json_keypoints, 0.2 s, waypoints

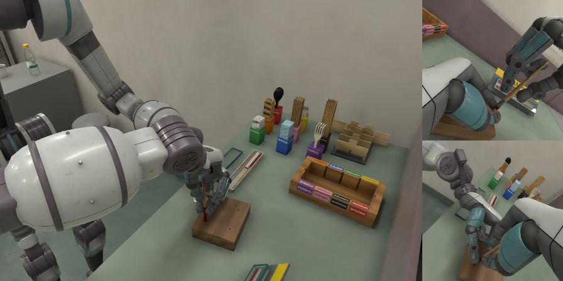R 579 238 151, 0 0 -100, -17 98 0, 6, tips 21 39 153, 24 76 155, 9 54 93. L 579 245 84, 47 -81 -35, -87 -50 -1, 0, tips 22 -45 153, 24 -69 155, 9 -55 78. Camera 976 -158 706, -56 59 -58, 73 68 0
{"right": {"points": [578.8, 237.6, 271.0, 581.5, 225.5, 151.0, 577.0, 250.8, 151.1], "thumb": [20.7, 39.2, 153.0], "index": [23.8, 76.3, 155.0], "middle": [8.9, 54.4, 92.6]}, "left": {"points": [522.2, 342.0, 125.3, 570.1, 239.7, 83.7, 587.4, 249.7, 83.8], "thumb": [21.9, -45.3, 152.9], "index": [24.4, -68.8, 155.2], "middle": [8.6, -55.5, 78.4]}}

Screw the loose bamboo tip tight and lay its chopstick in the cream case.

{"right": {"points": [575.6, 235.8, 360.8, 581.8, 221.8, 240.8, 569.7, 250.7, 240.9], "thumb": [21.2, 36.2, 153.0], "index": [23.3, 79.8, 155.0], "middle": [8.9, 54.5, 92.1]}, "left": {"points": [521.4, 343.0, 124.4, 569.3, 240.2, 84.0, 586.7, 250.2, 84.0], "thumb": [24.9, -58.2, 148.9], "index": [26.2, -56.5, 151.0], "middle": [8.6, -55.5, 78.3]}}
